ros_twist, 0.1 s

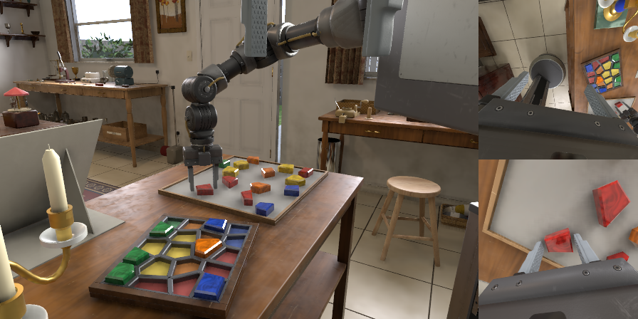R 441 -534 35, 0 -1 -100, -100 -7 0, 60. L 401 148 418, 0 0 -100, 49 -87 0, 110. Base. Camera 506 419 406, -17 -94 -29, -98 18 0

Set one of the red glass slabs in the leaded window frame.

right_twist: {linear: {x: 0.000, y: 0.000, z: 0.000}, angular: {x: 0.00, y: 0.00, z: 0.00}}
right_gripper: {position: 0.020}
left_twist: {linear: {x: 0.000, y: 0.000, z: 0.000}, angular: {x: 0.00, y: 0.00, z: 0.00}}
left_gripper: {position: 0.110}
cmd_vel: {linear: {x: 0.000, y: 0.000}, angular: {z: 0.00}}
